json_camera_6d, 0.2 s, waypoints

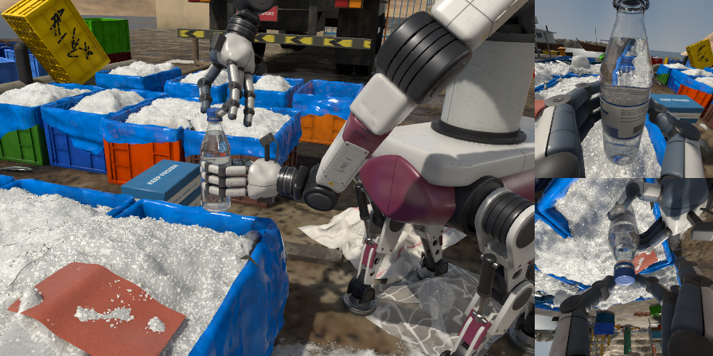R -107 -141 853, -35 93 3, 74 30 -60, 24, tips 0 -20 144, 23 78 145, 0 21 146, -23 78 145. L -109 -18 905, -94 -16 31, 34 -34 87, 55, tips 0 38 145, 23 -36 147, 0 -35 147, -23 -35 147. Camera 809, 4 -93 -38
{"right": {"position": [-0.107, -0.141, 0.853], "rotation": [0.570, 0.187, 0.800, 0.742, 0.301, -0.599], "gripper": 0.024, "thumb": [0.000, -0.020, 0.144], "index": [0.023, 0.078, 0.145], "middle": [0.000, 0.021, 0.146], "ring": [-0.023, 0.078, 0.145]}, "left": {"position": [-0.109, -0.018, 0.905], "rotation": [0.032, -0.926, -0.376, 0.342, -0.344, 0.874], "gripper": 0.055, "thumb": [0.000, 0.038, 0.145], "index": [0.023, -0.036, 0.147], "middle": [0.000, -0.035, 0.147], "ring": [-0.023, -0.035, 0.147]}}

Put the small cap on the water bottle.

{"right": {"position": [-0.107, -0.140, 0.854], "rotation": [0.570, 0.186, 0.800, 0.742, 0.300, -0.599], "gripper": 0.009, "thumb": [0.000, 0.001, 0.136], "index": [0.023, 0.078, 0.145], "middle": [0.000, -0.012, 0.130], "ring": [-0.023, 0.078, 0.145]}, "left": {"position": [-0.109, -0.020, 0.905], "rotation": [0.032, -0.925, -0.378, 0.343, -0.345, 0.874], "gripper": 0.040, "thumb": [0.000, 0.021, 0.142], "index": [0.023, -0.027, 0.145], "middle": [0.000, -0.025, 0.146], "ring": [-0.023, -0.026, 0.146]}}
